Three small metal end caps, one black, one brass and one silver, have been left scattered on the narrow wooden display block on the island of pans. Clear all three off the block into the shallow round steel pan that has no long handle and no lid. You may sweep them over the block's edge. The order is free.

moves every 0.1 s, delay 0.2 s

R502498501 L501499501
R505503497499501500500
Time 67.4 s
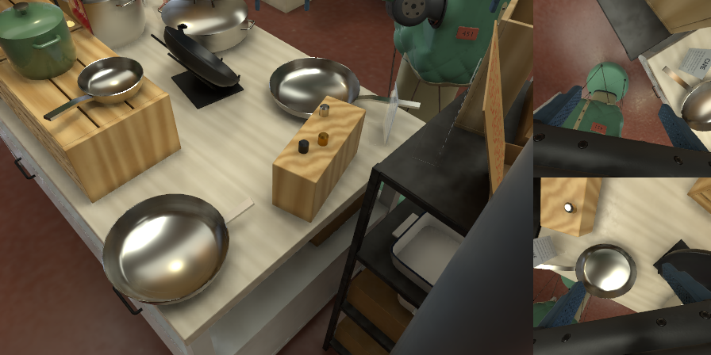C550 R508640503500600500400500501110e513607628 L656645509500600500400500501110e779613494

R510511490497502501500
R517520481494505502500
R523526473492508502460
R527529469489510502460e498498485
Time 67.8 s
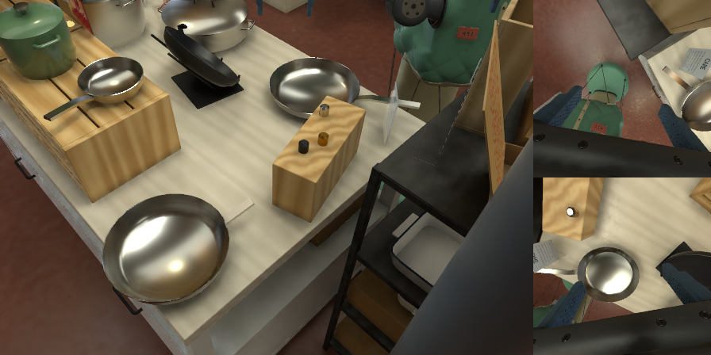C550 R510643500499600498400499503110e513607627 L656645509500600500400500501110e779613494

R528529468487512503470
R528528468486513504500
R527527469486512503500
R526529468486512503500
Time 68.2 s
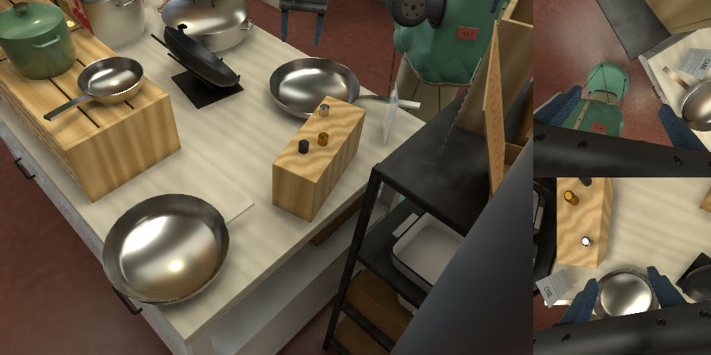C550 R521655487494598483402497519070e513606623 L656645509500600500400500501110e779613494

R525532469487512503500e506487475
R523535471488510503500e508485471
R520535476490508502500e507488471 L502499501
R515532484493505501500e503494474
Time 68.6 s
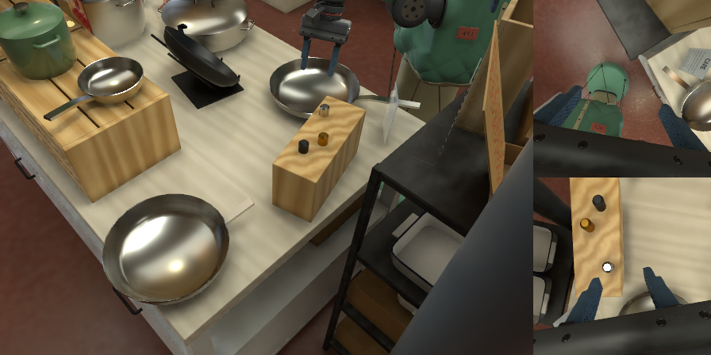C550 R531669474486594468407498536060e515601617 L656645509500600500400500501110e779613494

R509526492e499499479
R504516498
hold
hold
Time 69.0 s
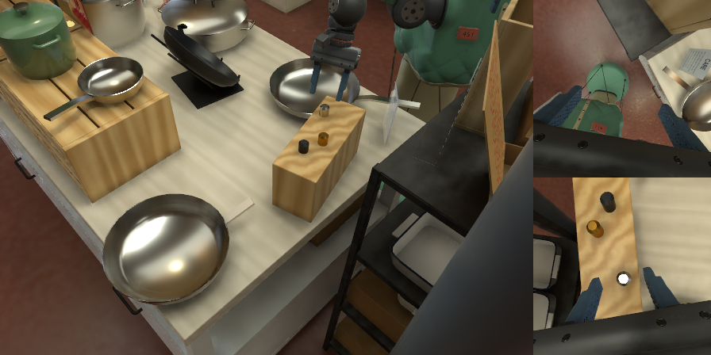C550 R536681468482591462409500541060e518598609 L656645509500600500400500501110e779613494

hold
hold
hold
hold
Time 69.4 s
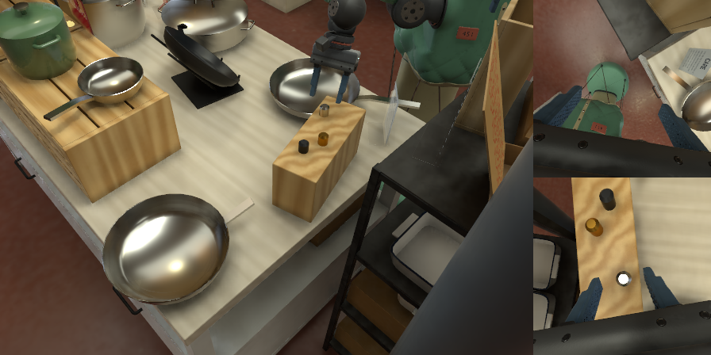C550 R536682468483591461409500541060e518598608 L656645509500600500400500501110e779613494

R501497502
hold
R502497502
hold
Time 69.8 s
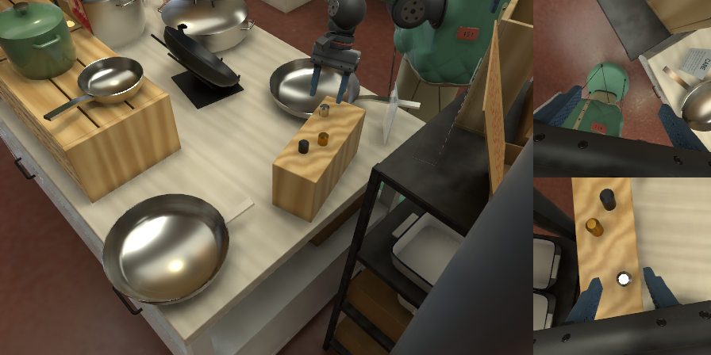C550 R536682468483591461409500541060e518598608 L656645509500600500400500501110e779613494

hold
R501511501
R501523500500500500484
R501528500
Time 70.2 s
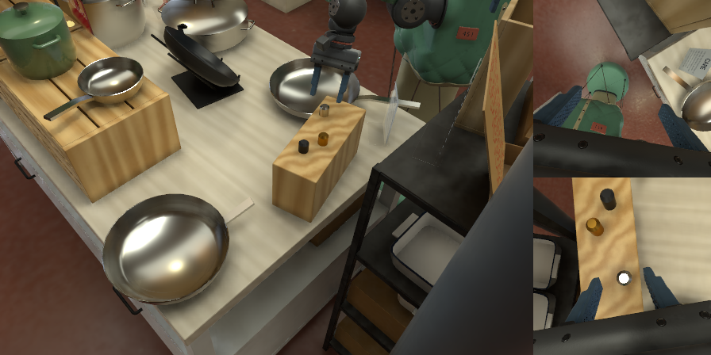C550 R536682468482591461409500541060e518598608 L656645509500600500400500501110e779613494

R501522501
R501512502e498501488
hold
hold
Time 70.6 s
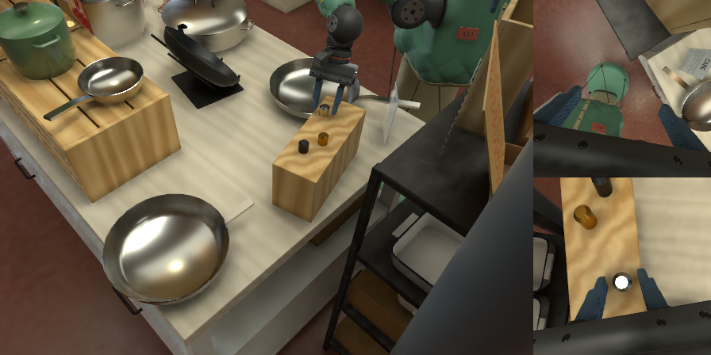C550 R536693467483591462409500541044e516600605 L656645509500600500400500501110e779613494

R502498501500500500460
R501499501500500500460
R500499501500500500475
hold
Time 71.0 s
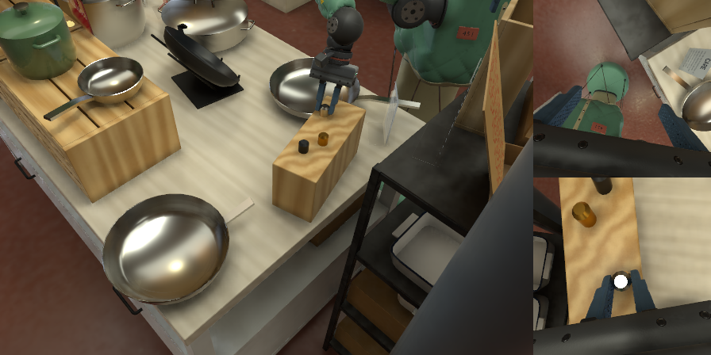C550 R536693468483591462409500541025e516599604 L656644509500600500400500501110e779613494

R501497501
R501491501
R501483501
R502475501
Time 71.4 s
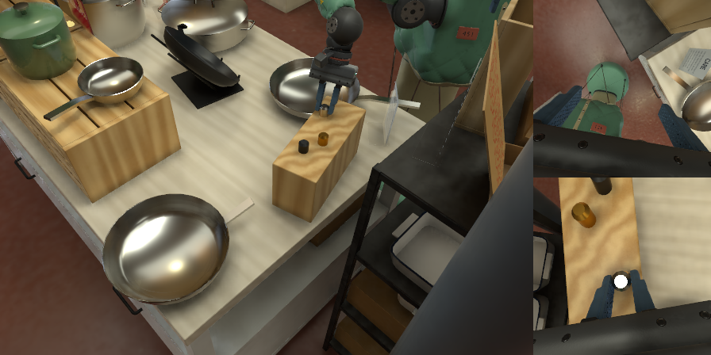C550 R536693468483591462409500541025e516599605 L656645509500600500400500501110e779613494

R502473502
R502475501
R501482501
R501490501
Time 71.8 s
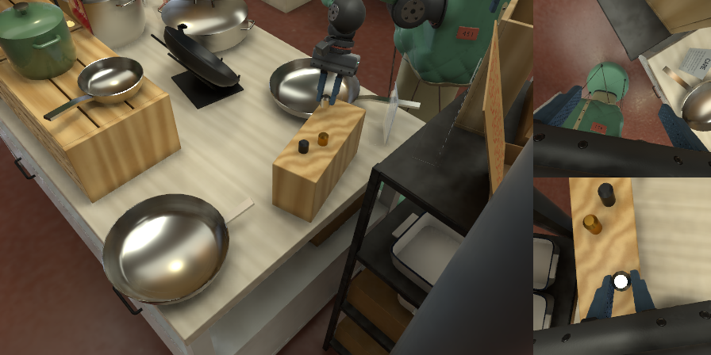C550 R536684468483591461409500541025e517598607 L656645509500600500400500501110e779613494

R501496501
R501498501
hold
R500498500
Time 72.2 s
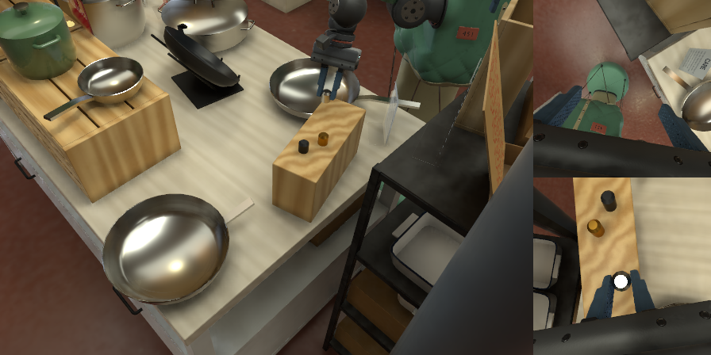C550 R536681467483591462409500541025e517598608 L656645509500600500400500501110e779613494

R492498493e499501486
R482499483
R472500473
R464502466
R460504464
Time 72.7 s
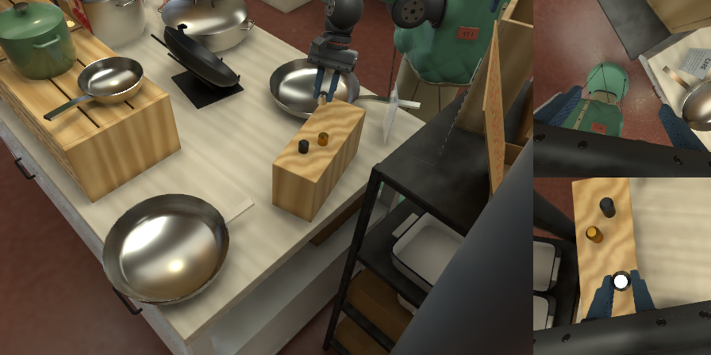C550 R533681464483591462409500541025e517599605 L656644509500600500400500501110e779613494

R459504462e490513460
R461505463
R463505464
R462507464
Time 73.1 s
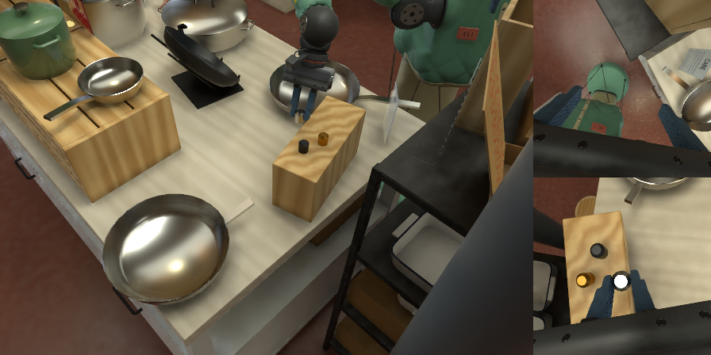C550 R517683448483591462409500541025e512604593 L656645509500600500400500501110e779613494

R461509463
R461511463e497518454
R461513463
R462514464
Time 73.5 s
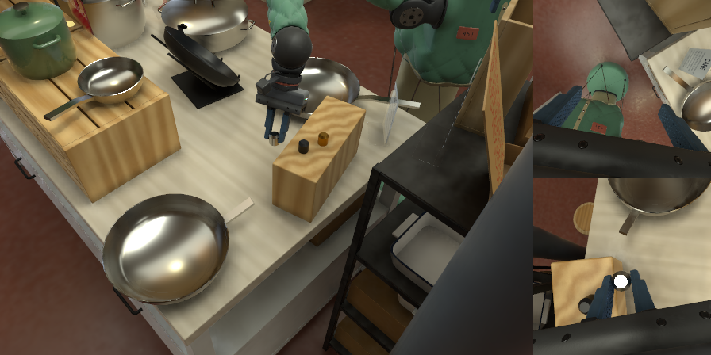C550 R501687432483591462409500541025e509611579 L656645509500600500400500501110e779613494

R462516465
R463518465
R463520465499501501500
R465523466
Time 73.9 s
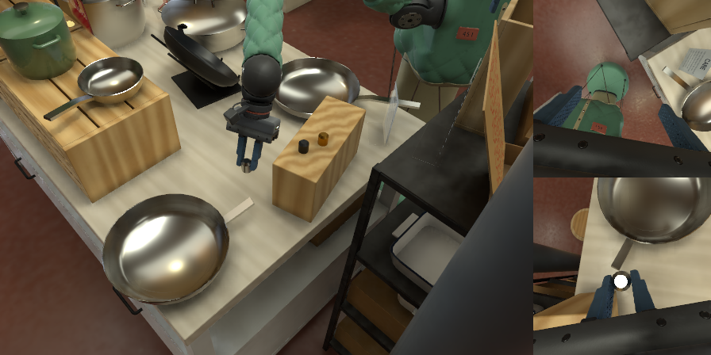C550 R485694417483591462409500541025e508619562 L656645509500600500400500501110e779613494

R466525467
R467529468
R469532470
R473537474e512542449
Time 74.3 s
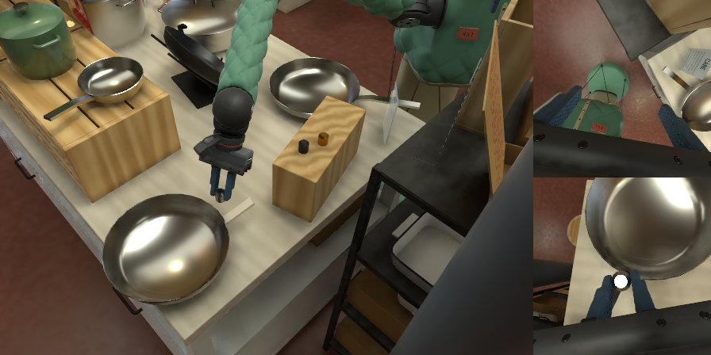C550 R470704402483591462409500542025e510630545 L656645509500600500400500501110e779613494

R477541477
R484539483
R490537490
R496530495
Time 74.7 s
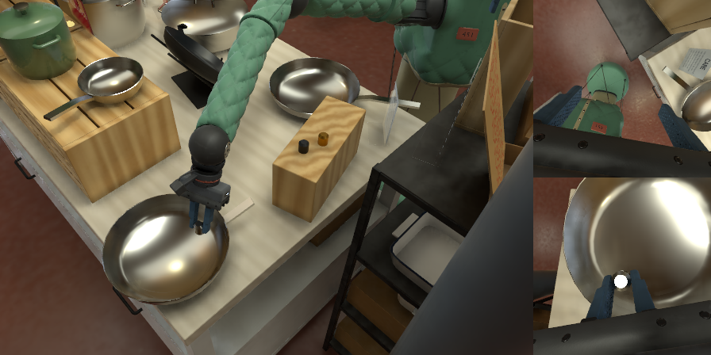C550 R458720390483591462409500542025e513644528 L656645509500600500400500501110e779613495

R499521498499500501535
R501508500
R502501502
hold
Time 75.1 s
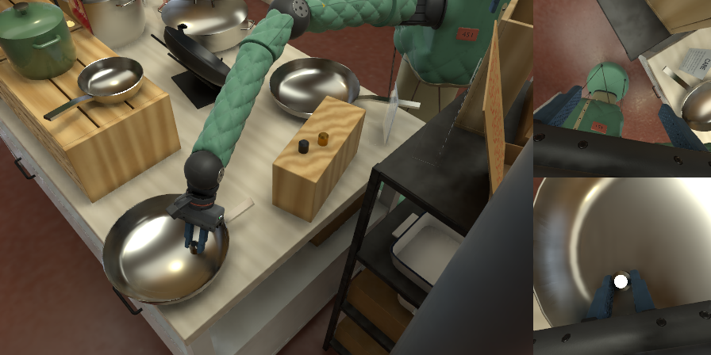C550 R455734386482591462409500542025e514653522 L656645509500600500400500501110e779612495

hold
hold
hold
R502497501
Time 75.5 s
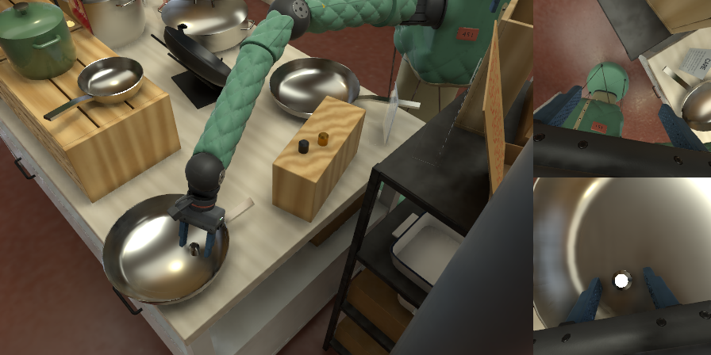C550 R455735386482591461409500542060e514654522 L656645509500600500400500501110e779613495

hold
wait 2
R502484503
R503471504
R508456506
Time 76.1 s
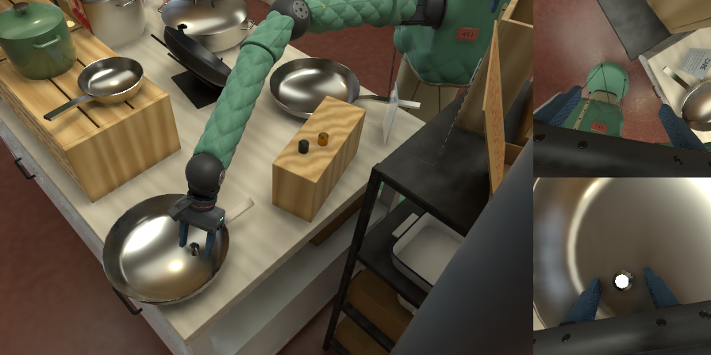C550 R455735386482591462409500542060e514654522 L656645509500600500400500501110e779613495

R513449509e506480502
R518446513
R523447515
R527452519
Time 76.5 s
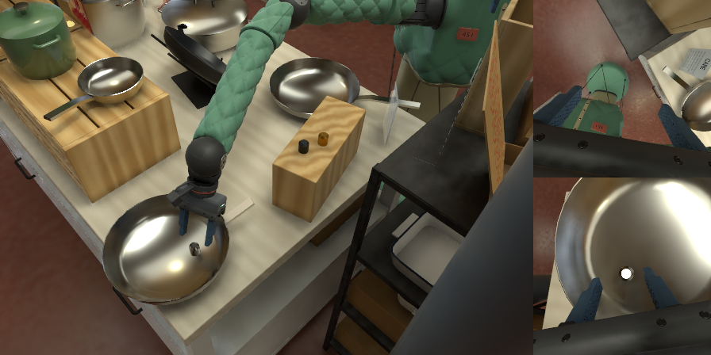C550 R457721388482590461409500542060e514645527 L656645509500600500400500501110e779612495

R530455521
R534458524
R538461525e503474521
R540466527e503476521
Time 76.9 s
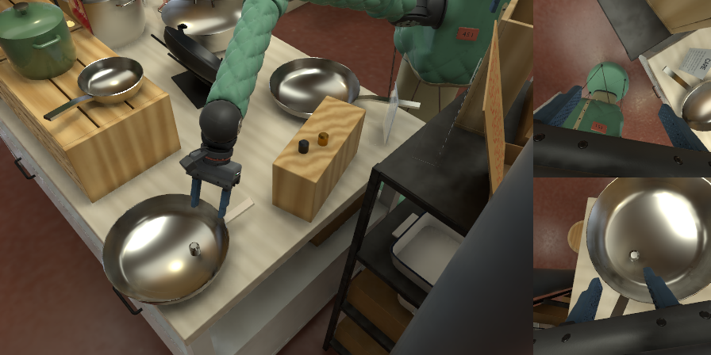C550 R467701395482590461409499542060e513631538 L656645509500600500400500501110e779613495

R543469528e504477522
R544474529e503479523
R544478529e504481521
R546482531e504482521
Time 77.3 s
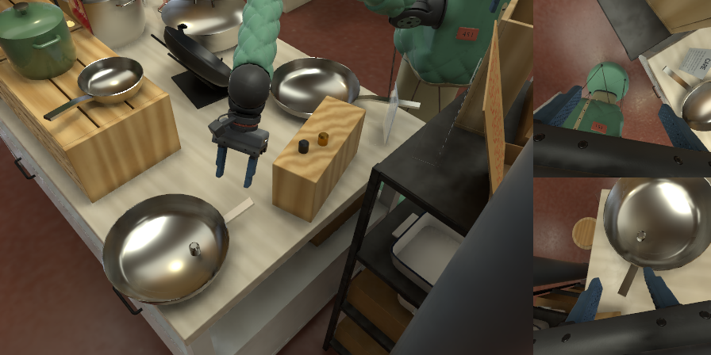C550 R482687405481590461409499542060e513619552 L656645509500600500400500501110e779613494

R547486531501499499500e505484520
R549489531e506484519
R548493532e506485518
R549498532e507486517
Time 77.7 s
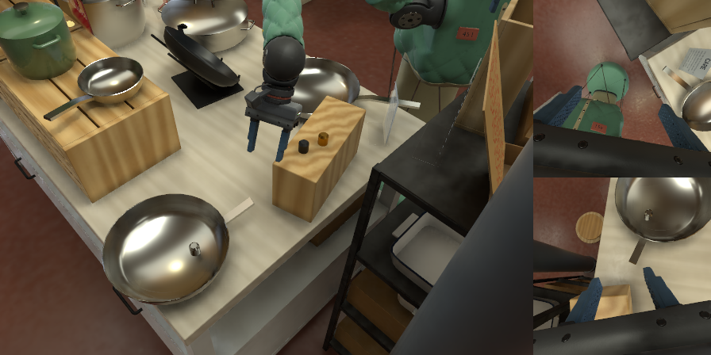C550 R500680418482590461409500541060e514609566 L656645509500600500400500501110e779613494

R549502532e507487514
R547507530e507489511
R542510528e506491507
R532511522e505494502
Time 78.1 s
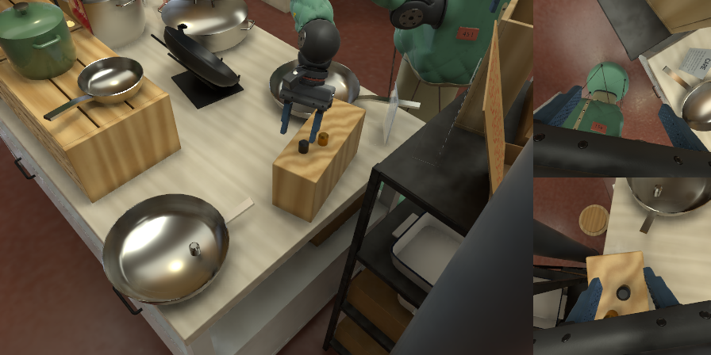C550 R519679431482590461409500541060e516602577 L656645509500600500400500501110e779613494

R523508515
R512503508
R505501504
hold
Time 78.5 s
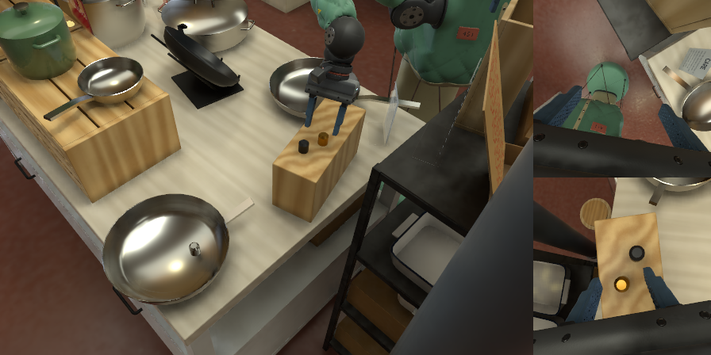C550 R532683440482590461409500541060e519598582 L656645509500600500400500501110e779613494

hold
R502508501
R502518501500500500484
R502522501
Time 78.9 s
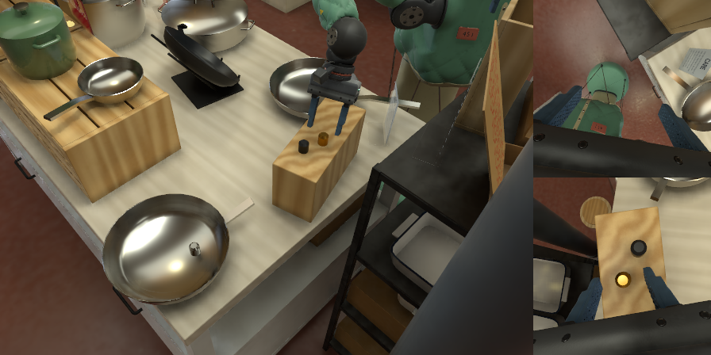C550 R533684441483591462409500541060e519598582 L656645509500600500400500501110e779613494

R501518501
R501510502
hold
hold
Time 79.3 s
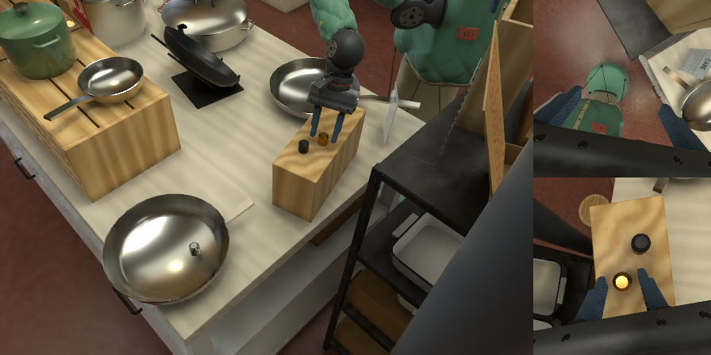C550 R533692441483591462409500541044e518600580 L656645509500600500400500501110e779613494

R502497501500500500460
R501498501500500500460
R501498501500500500460
R501498501500500500468
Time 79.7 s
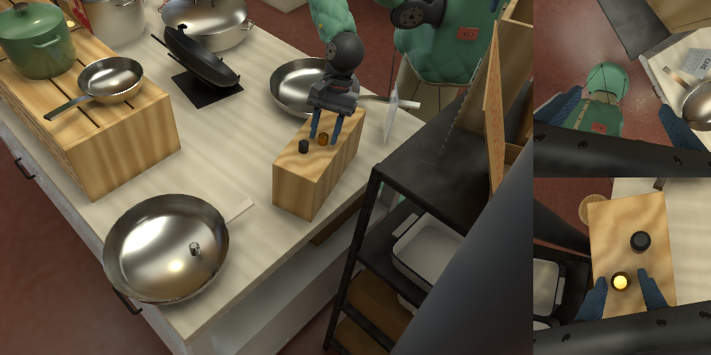C550 R533693441483591462409500541044e518600580 L656645509500600500400500501110e779613494

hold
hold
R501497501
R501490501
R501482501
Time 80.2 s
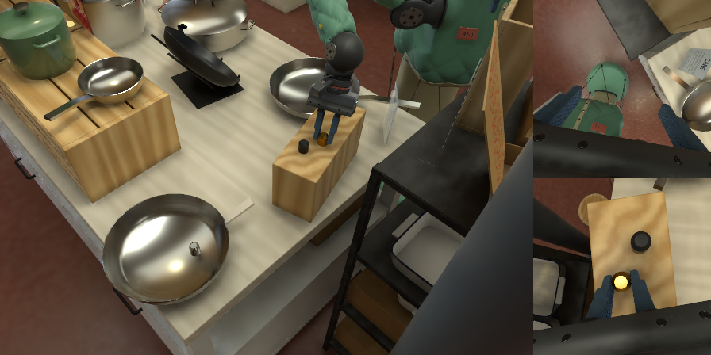C550 R533693441483591462409500541025e518600579 L656645509500600500400500501110e779613494

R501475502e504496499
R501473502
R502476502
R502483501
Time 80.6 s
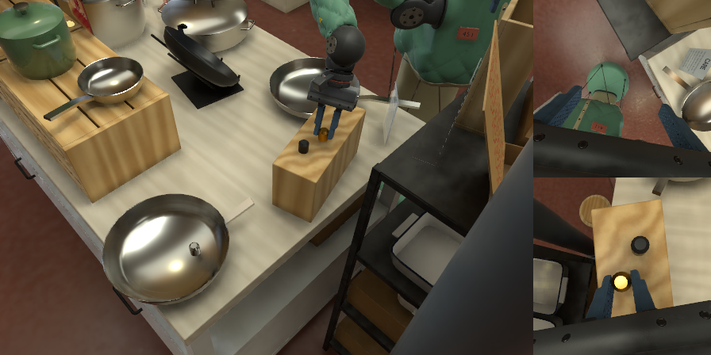C550 R533688441483591462409500541026e518599581 L656645509500600500400500501110e779613494

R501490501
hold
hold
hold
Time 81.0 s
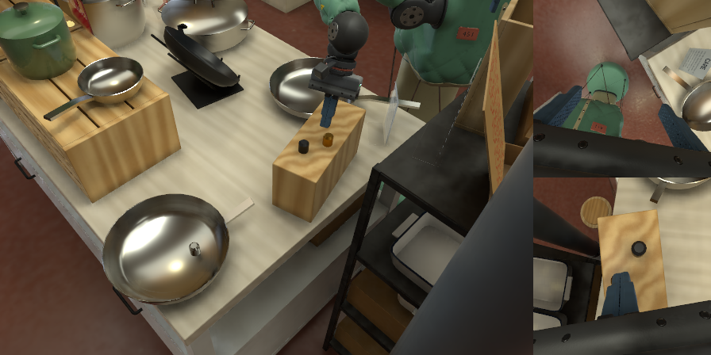C550 R534681441483591462409500541000e519598583 L656645509500600500400500501110e779613494

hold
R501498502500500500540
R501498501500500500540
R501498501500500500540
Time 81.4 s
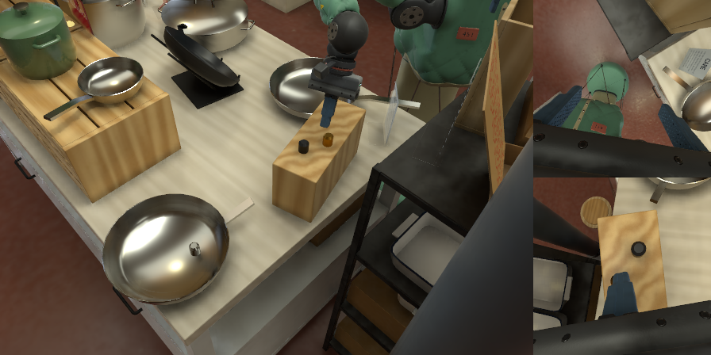C550 R533681441483591462409500541000e519598583 L656645509500600500400500501110e779613494

R501498501500500500540
R501498501500500500521
hold
R505500501
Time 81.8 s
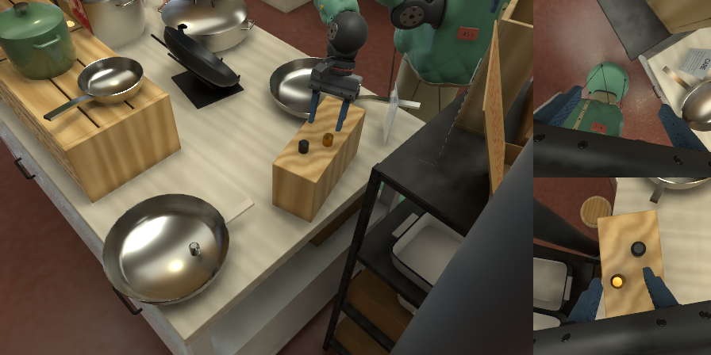C550 R533681441483591462409500541061e519598583 L656645509500600500400500501110e779613494

R509504500
R511513499
R507523499499500501500
R503527500499500500484
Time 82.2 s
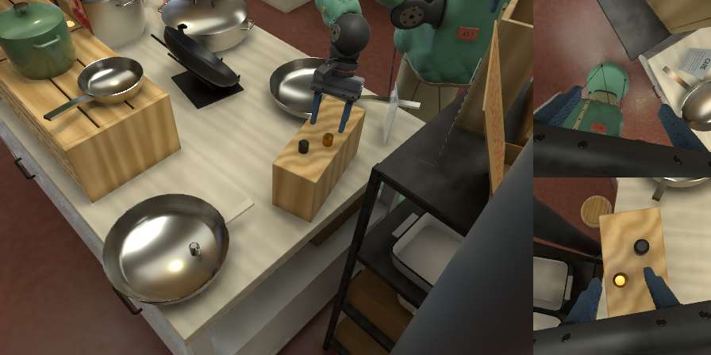C550 R535682441483591462409500541061e519598582 L656645509500600500400500501110e779613494

R502522501
R501513502500500500500
hold
R502499502
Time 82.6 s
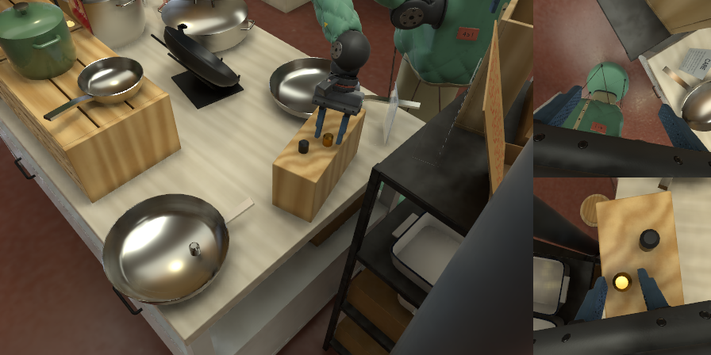C550 R536693440483591461409500541045e519599579 L656645509500600500400500501110e779613494

hold
R501498501500500500460
R500498501500500500460
R501498501500500500460
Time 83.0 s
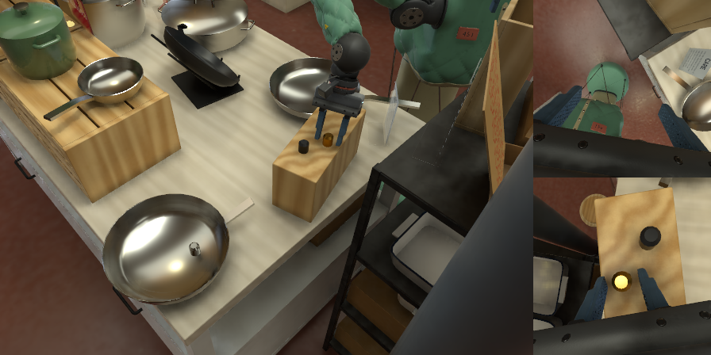C550 R537693440483591461409500541045e519599578 L656645509500600500400500501110e779613494

Re503499491
R501498502500500500475
hold
R501494501
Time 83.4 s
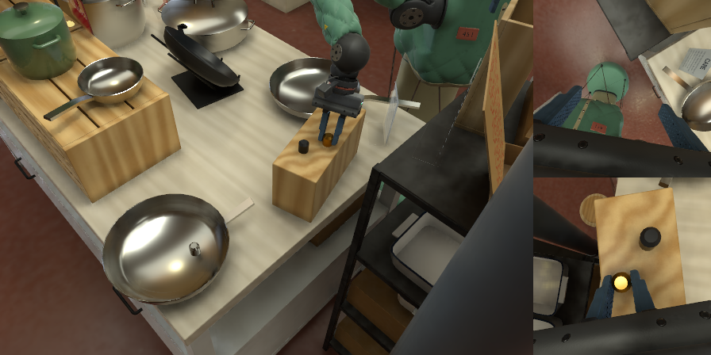C550 R536694440483591462409500541025e519599578 L656645509500600500400500501110e779613494

R501486501
R501478501
R501473501
R502474501
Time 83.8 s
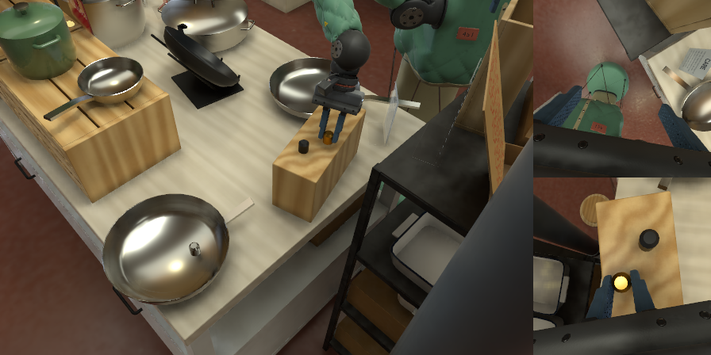C550 R536691440483591462409500541025e519598579 L656645509500600500400500501110e779613494

R502479501
R502486501
R501493501
hold
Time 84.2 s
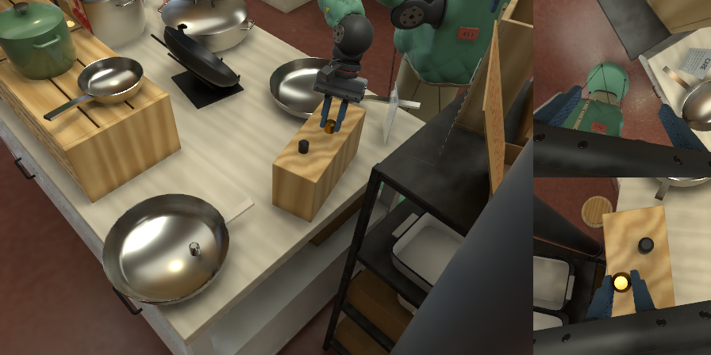C550 R537682440483591462409500541025e520597581 L656645509500600500400500501110e779613494

hold
hold
R490496497
R477495492e495508488
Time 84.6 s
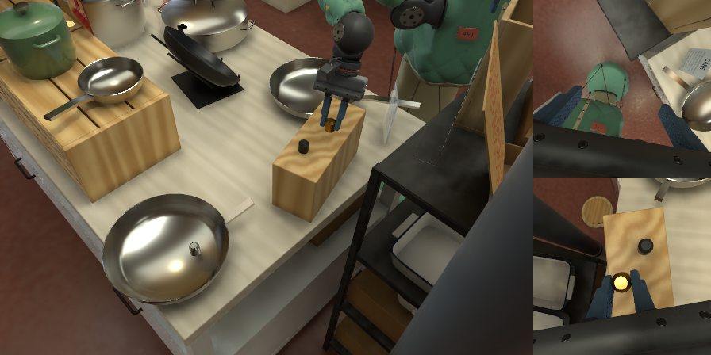C550 R536681440483591462409500541025e520597582 L656645509500600500400500501110e779613494

R463496486
R455496483
R451499481
R450501481e489519478
